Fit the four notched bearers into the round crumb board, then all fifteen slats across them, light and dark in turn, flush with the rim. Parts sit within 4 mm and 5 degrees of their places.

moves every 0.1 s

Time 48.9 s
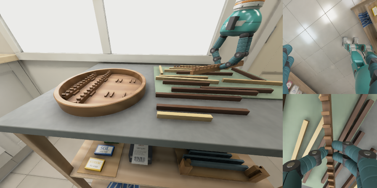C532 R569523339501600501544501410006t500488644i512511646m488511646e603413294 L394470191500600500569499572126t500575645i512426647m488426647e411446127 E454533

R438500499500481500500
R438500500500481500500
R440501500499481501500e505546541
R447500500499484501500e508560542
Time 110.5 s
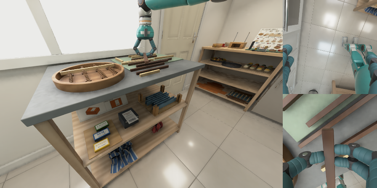C532 R503528395500600501599500511011t500485629i512513630m488513630e554470339 L394470191501600500569499572126t500575645i512426647m488426647e411446127 E454533

R491499475500467500500
R490499474500465500500
R490500475499465500500
R490500475499466500500
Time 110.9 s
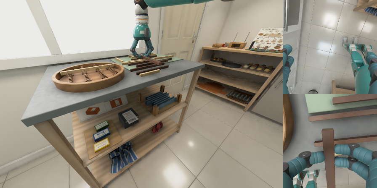C532 R499527384500600501581500558011t500485629i512513630m488513630e560469339 L394470191501600500569499572126t500575645i512426647m488426647e411446127 E454533

R490500475499466500500
R490500474500466500500
R491500474500466500500
R491499475499466500500
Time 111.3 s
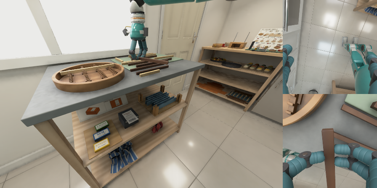C532 R495527373499600501542499591011t500485629i512513630m488513630e562469339 L394470191501600500569499572126t500575645i512426647m488426647e411446127 E454533

R490499475499466500500
R489500475500465500500
R490500475500466500500
R490500475499466500500
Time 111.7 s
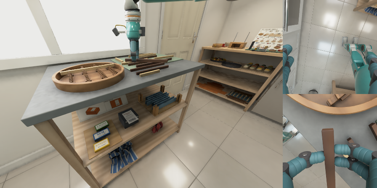C532 R491527362499600501491499600011t500485629i512513630m488513630e562469339 L394470191501600500569499572126t500575645i512426647m488426647e411446127 E454533

R490500475499466500500
R490500475500465500500
R490500475500466500500
R490501475500466500500
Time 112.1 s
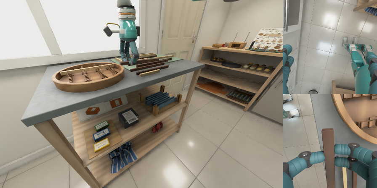C532 R486527351499600501443499582011t500485629i512513630m488513630e561470339 L394470191501600500569499572126t500575645i512426647m488426647e411446127 E454533

R490501475499466500500
R490501475499466500500
R490502475500466500500
R491502476500468500500
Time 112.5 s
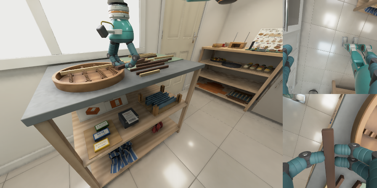C532 R482528340499600500410499543011t500485629i512513630m488513630e557471339 L394470191501600500569499572126t500575645i512426647m488426647e411446127 E454533

R493501482500475500500
R496501489500484501500
R498502494501492505500
R500504498502497511500
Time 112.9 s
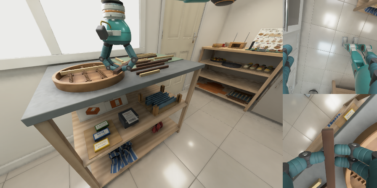C532 R480528334498600500402498518011t500485629i512513630m488513630e557472339 L394470191501600500569499572126t500575645i512426647m488426647e411446127 E454533

R502506500503500519500
R504508500505501526500
R504509500505501529500
R503509500505500529500
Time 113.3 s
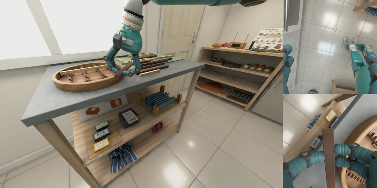C532 R480531334463593507409462516011t500485629i512513630m488513630e576473337 L394470191501600500569499572126t500575645i512426647m488426647e411446127 E454533

R502509500505500529500
R502509500506500529500
R502508499505500528500
R501508498505499526500
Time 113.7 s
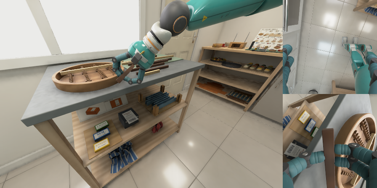C532 R481535335428568513433427512011t500485629i512513630m488513630e594474330 L394470191501600500569499572126t500575645i512426647m488426647e411446127 E454533

R500509498505499525500
R500509498504500524500
R502509500504500524500
R503510501505500525500
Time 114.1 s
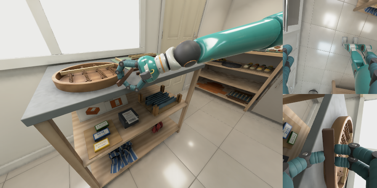C532 R480538334409538515463407507011t500485629i512513630m488513630e605495319 L394470191501600500569499572126t500575645i512426647m488426647e411446127 E454533

R503510501505501523500
R502509501505501520500
R500507500504501517500
R500506500503501513500e494522484
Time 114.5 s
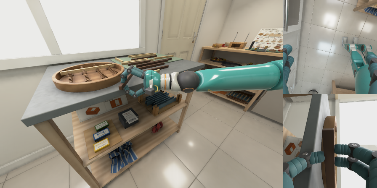C532 R481541334402508517492400501011t500485629i512513630m488513630e608518302 L394470191501600500569499572126t500575645i512426647m488426647e411446127 E454533

R500503500502500508500
R499500500501500504500
hold
hold
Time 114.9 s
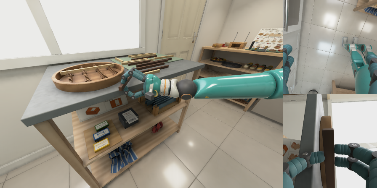C532 R481541334402499518500400499011t500485629i512513630m488513630e606520300 L394470191501600500569499572126t500575645i512426647m488426647e411446127 E454533

R500501500
R500505500
R500508500501500499500
R500509500
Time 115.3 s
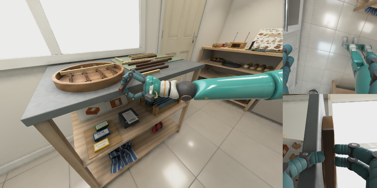C532 R481543334402500518500400498011t500485629i512513630m488513630e606521300 L394470191501600500569499572126t500575645i512426647m488426647e411446127 E454533

R500508500
R500506500
R500504500
R500503500
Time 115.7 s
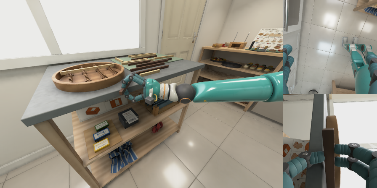C532 R481546334402500518499400498011t500485629i512513630m488513630e605522299 L394470191501600500569499572126t500575645i512426647m488426647e411446127 E454533

hold
hold
hold
Rt500503499i500498500m500497499
Rt500499500i500499500m500499500
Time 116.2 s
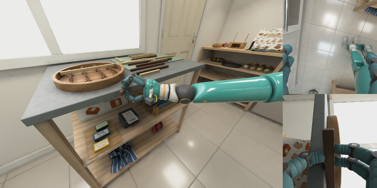C532 R481546334402500518499400498012t500484629i512513630m488513630e605522299 L394470191501600500569499572126t500575645i512426647m488426647e411446127 E454533

Rt500498500i500501500m500501500
Rt500497500i500503500m500503500
Rt500497500i500504500m500504500
Rt500493500i500508500m500508500
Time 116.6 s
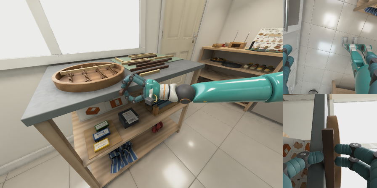C532 R481546334402500518499400498018t500481629i512516630m488515630e605522299 L394470191501600500569499572126t500575645i512426647m488426647e411446127 E454533

Ri500507500m500508500
Rt500496500
hold
hold
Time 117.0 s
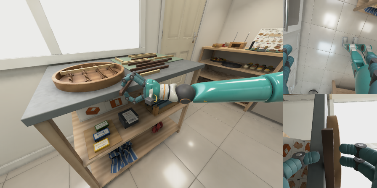C532 R481546334402500518499400498031t500475629i512523631m488523630e605522299 L394470191501600500569499572126t500575645i512426647m488426647e411446127 E454533

Ri500501500
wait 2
R501500500
R504500500
R508500499
R514499497
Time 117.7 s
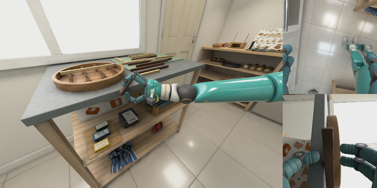C532 R482546334402500518499400498031t500475629i512523631m488523630e607521299 L394470191501600500569499572126t500575645i512426647m488426647e411446127 E454533

R521497496
R523486496499500495500
R520470497496500484500
R513457498494500476500
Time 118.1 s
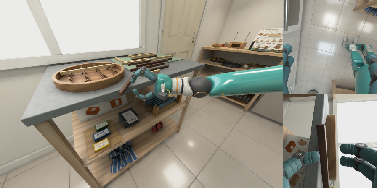C532 R492540333402511518489401501031t500475629i512523631m488523630e616509300 L394470191501600500569499572126t500575645i512426647m488426647e411446127 E454533

R505451499494500472500
R498458499495499474500
R494472500496499479500e483428534
R493482502497500483500e477441525
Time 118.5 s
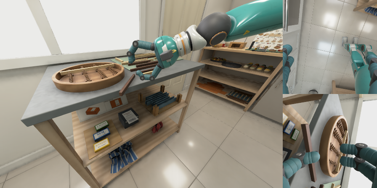C532 R492524332413547515453412508031t500475629i512523631m488523630e615475316 L394470191501600500569499572126t500575645i512426647m488426647e411446127 E454533

R494484503497500484500e476447521
R494488506497501484500e476464516 Le500500499
R493494507497501485500
R493498507497500485500
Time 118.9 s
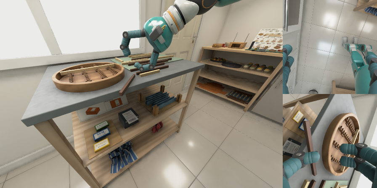C532 R490519335427567514434426512031t500475629i512523631m488523630e605461323 L394470191501600500569499572126t500575645i512426647m488426647e411446127 E454533

R492500506497499485500
R491505511496500480500
R490513516495500474500
R491523520494500470500
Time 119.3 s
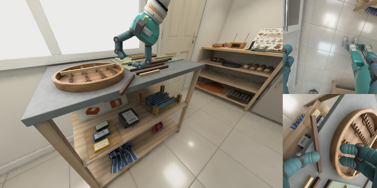C532 R486522339450586509415449515031t500475629i512523631m488523630e590473332 L394470191500600500569500572126t500575645i512426647m488426647e410446127 E454533

R493531522495500469500
R495529518495500470500
R496520513495500472500
R498510508497500480500
